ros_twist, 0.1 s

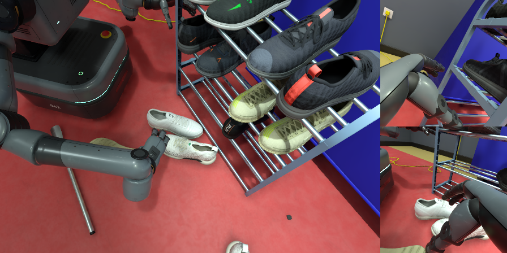R 490 -324 223, -41 34 -85, 40 90 16, 92, tips 17 -8 123, 29 101 124, 6 101 125, -17 101 121. L 479 177 370, 78 -50 -37, -60 -77 -23, 96, tips 17 13 122, 29 -106 123, 6 -107 125, -18 -107 121. Camera 677 -582 935, -7 46 -89, 97 25 5

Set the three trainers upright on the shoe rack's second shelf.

right_twist: {linear: {x: -0.090, y: -0.032, z: -0.144}, angular: {x: -0.28, y: -0.05, z: 0.66}}
right_gripper: {position: 0.092}
right_thumb: {thumb_x: 0.000, thumb_y: 0.000, thumb_z: 0.000}
right_index: {index_x: 0.000, index_y: 0.000, index_z: 0.000}
right_middle: {middle_x: 0.000, middle_y: 0.000, middle_z: 0.000}
right_ring: {ring_x: 0.000, ring_y: 0.000, ring_z: 0.000}
left_twist: {linear: {x: 0.000, y: 0.000, z: 0.000}, angular: {x: 0.00, y: 0.00, z: 0.00}}
left_gripper: {position: 0.096}
left_thumb: {thumb_x: 0.000, thumb_y: 0.000, thumb_z: 0.000}
left_index: {index_x: 0.000, index_y: 0.000, index_z: 0.000}
left_middle: {middle_x: 0.000, middle_y: 0.000, middle_z: 0.000}
left_ring: {ring_x: 0.000, ring_y: 0.000, ring_z: 0.000}
